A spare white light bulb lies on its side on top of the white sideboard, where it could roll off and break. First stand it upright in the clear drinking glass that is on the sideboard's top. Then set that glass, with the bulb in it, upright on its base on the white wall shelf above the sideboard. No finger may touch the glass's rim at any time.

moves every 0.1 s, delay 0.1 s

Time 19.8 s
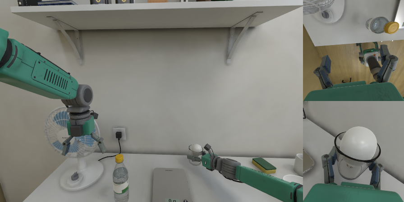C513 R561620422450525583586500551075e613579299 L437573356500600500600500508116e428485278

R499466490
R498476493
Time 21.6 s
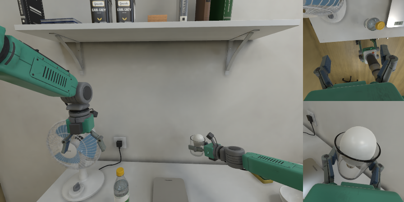C513 R561603418450525583586500552075e622569298 L437571356500600500600500508116e428486277

R499477498e496481502 L499479498e501484505
R499476498e496480502 L499477498e500483504
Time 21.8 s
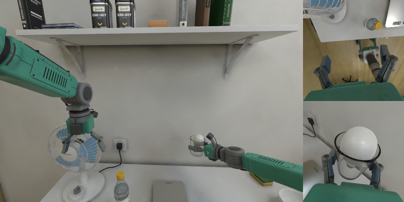C513 R561604418450525583586500552075e622569297 L437572356500600500600500508116e428486277

R499475498e496479502 L499476498e500483504
R499476498e496480502 L499477498e501483505
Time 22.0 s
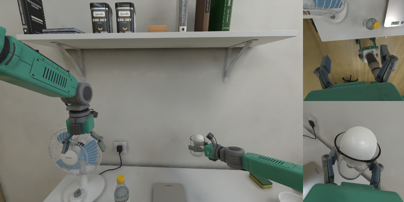C513 R561604418450525583586501552075e622569297 L437572356500600500600500508116e428486277

R499476498e496479502 L498477498e501483505
R499476499e496480503 L499477498e501483505
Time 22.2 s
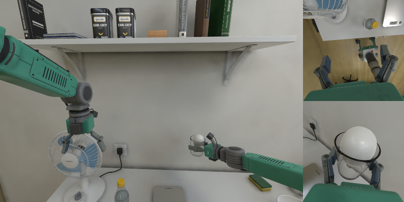C513 R561604418450525583586500552075e622569297 L437572356500600500600500508116e428486277

R499476499e496480503 L499478498e501484505
R499478498e496482502 L499480498e501485505
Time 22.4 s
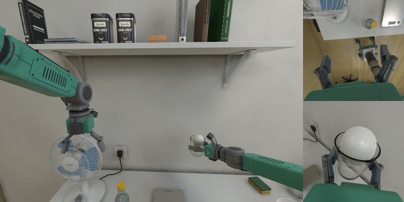C513 R561604418450525583586500552075e622569297 L437571356500600500600500508116e428486277

R499482498e495485502 L499484499e501486507
R499488498e495492502 L499490498e501492507
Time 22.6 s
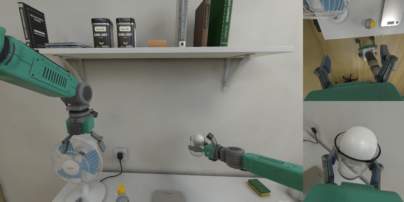C513 R561604418450525583586500552075e622569297 L437572356500600500600500508116e428486277

Re495498503
hold
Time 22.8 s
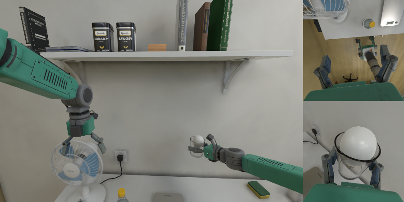C513 R561605418450525583586500552075e621569297 L437574356500600500600500508116e428485277

hold
hold
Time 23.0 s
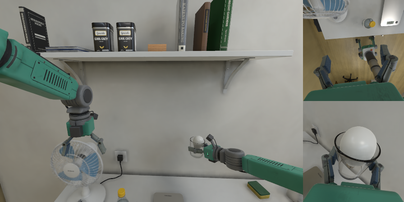C513 R561606418450525583586500552075e621569297 L437574356500600500600500508116e428485277

R501491495501501500500
R502486492501502500500
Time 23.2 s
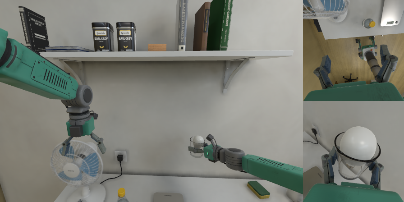C513 R561605418450525583586500552075e621569297 L437573356500600500600500508116e428485277

R504478486500503500500
R506469479500504500500
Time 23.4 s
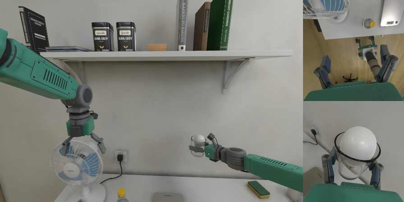C513 R562602416451524584587500550075e623568296 L437573356500600500600500508116e428485277

R510459473500506499500
R512452469500507500500
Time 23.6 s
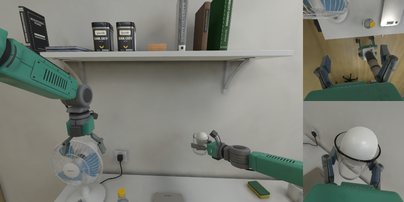C513 R564596411455524586589500547075e628564293 L437573356500600500600500508116e428485277

R512448467500508500500
R512448466500508500500
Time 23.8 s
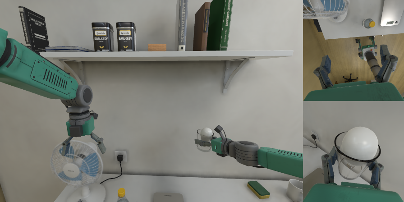C513 R567586405460524588591500541075e634556289 L437573356500600500600500508116e428485277

R512448466500508500500
R513448467500508500500
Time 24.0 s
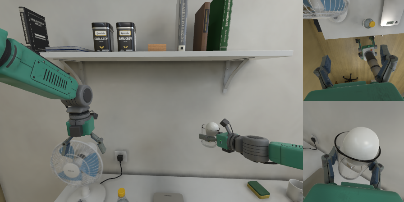C513 R570575398465524591593500536075e639548284 L437573356500600500600500508116e427485277

R513447467500508500500
R513447467500508500500
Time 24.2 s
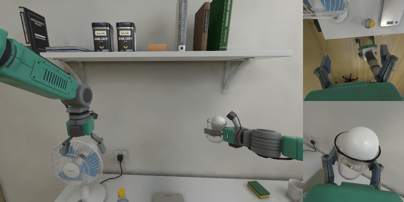C513 R573565391471524593595500530075e643542279 L437573356500600500600500508116e427485278

R513446468500508499500
R513446470500508499500
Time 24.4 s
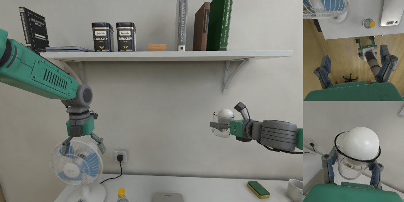C513 R576554384477524594597500524075e646538273 L437573356500600500600500508116e427485278

R513444472501509500500
R514444474501509500500
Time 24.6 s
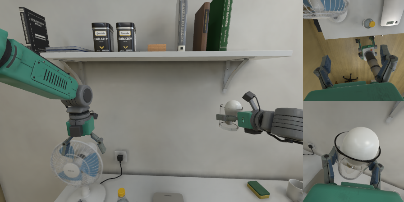C513 R579543378482524595598500518075e649534268 L436573356500600500600500508116e427485278

R515442476500509500500
R515441478500509500500
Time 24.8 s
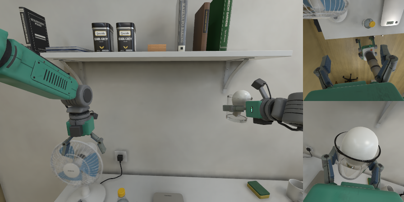C513 R583529372490524597599500510075e650530263 L436573356500600500600500508116e427485278

R515440481500510500500e497485498
R516439484501510500500
